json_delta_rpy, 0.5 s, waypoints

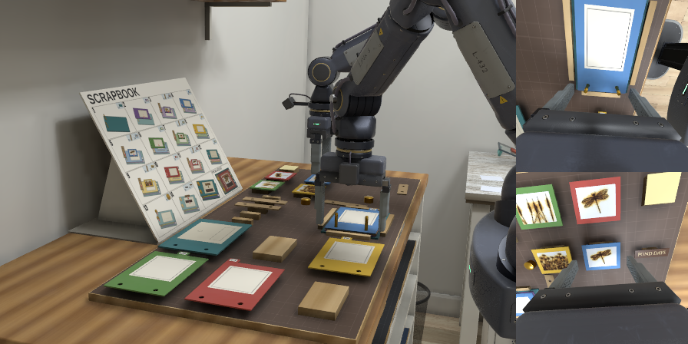R 535 -284 64, 0 0 -100, 1 -100 0, 92. L 392 59 40, 0 0 -100, -100 -1 0, 103. Base. Camera 190 1128 374, 33 -92 -22, -94 -34 1

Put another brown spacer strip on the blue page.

{"right": {"position": {"x": -0.2, "y": 0.1, "z": 0.1}, "rotation": {"roll": -0.1, "pitch": 0.0, "yaw": 0.0}}, "left": {"position": {"x": 64.7, "y": -35.8, "z": 41.1}, "grip": 0.99}}
